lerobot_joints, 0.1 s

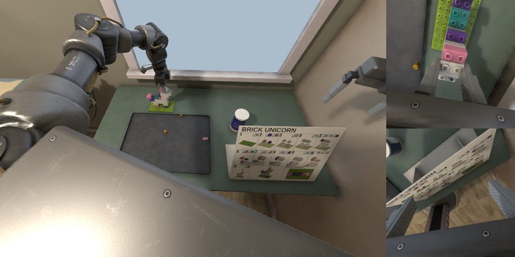R joints 130 30 -127 97 -72 32 151, 543 -287 427, 0 0 -100, 0 -100 0, 110. L joints 90 33 -117 55 -67 15 44, 627 424 162, 0 0 -100, 95 32 0, 30. Torso joints 806. Head 23 58. Camera 113 26 737, 48 20 -85, 39 -92 0
{"right_j1.pos": 130.1, "right_j2.pos": 29.9, "right_j3.pos": -126.7, "right_j4.pos": 96.5, "right_j5.pos": -71.9, "right_j6.pos": 32.1, "right_j7.pos": 150.6, "right_grip.pos": 100, "left_j1.pos": 89.7, "left_j2.pos": 33.4, "left_j3.pos": -117.5, "left_j4.pos": 54.7, "left_j5.pos": -66.5, "left_j6.pos": 15.4, "left_j7.pos": 43.6, "left_grip.pos": 28, "t1.pos": 805.6, "pan.pos": 22.9, "tilt.pos": 58.4}

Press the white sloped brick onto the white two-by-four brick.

{"right_j1.pos": 129.8, "right_j2.pos": 29.5, "right_j3.pos": -126.8, "right_j4.pos": 96.0, "right_j5.pos": -71.9, "right_j6.pos": 32.3, "right_j7.pos": 150.4, "right_grip.pos": 100, "left_j1.pos": 88.6, "left_j2.pos": 32.6, "left_j3.pos": -117.8, "left_j4.pos": 52.9, "left_j5.pos": -65.8, "left_j6.pos": 15.9, "left_j7.pos": 43.0, "left_grip.pos": 23, "t1.pos": 805.5, "pan.pos": 22.9, "tilt.pos": 58.4}
